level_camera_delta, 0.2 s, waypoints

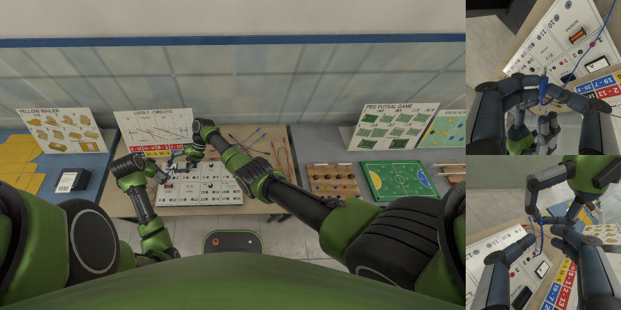R -269 751 335, -82 40 -40, -56 -61 55, 22, tips 0 -20 145, 12 19 147, -12 19 147. L -307 771 298, 40 92 0, -62 27 73, 6, tips 0 11 128, 12 -12 130, -12 -12 130. Base. Head 0 62. Camera 1004, 0 88 47, 100 0 0

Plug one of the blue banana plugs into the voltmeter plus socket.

R500500500500500500501t500500500i500500500m500500500 L502498499501503499494t500495497i500505498m500504498 B500500500
